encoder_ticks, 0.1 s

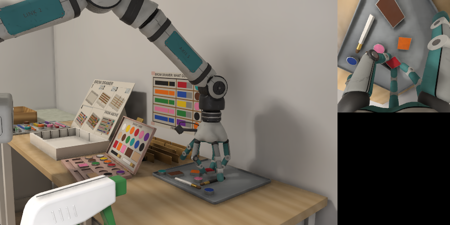R joints 4 56 76 0 48 -4, 703 -45 36, 0 0 -100, 100 0 0, 31, tips 0 -23 147, 107 -35 134, 14 20 146, -13 19 147, -107 -35 134. Torso joints 680. Base. Camera 178 -809 347, 44 88 -15, 90 -44 2
2095,2689,2908,2048,2594,2005,31,0,-23,147,107,-35,134,14,20,146,-13,19,147,-107,-35,134,680,0,0,2048

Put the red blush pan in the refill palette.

2113,2612,3029,2047,2551,1958,16,0,-17,144,101,-33,139,12,17,145,-11,15,145,-101,-33,139,681,0,0,2048
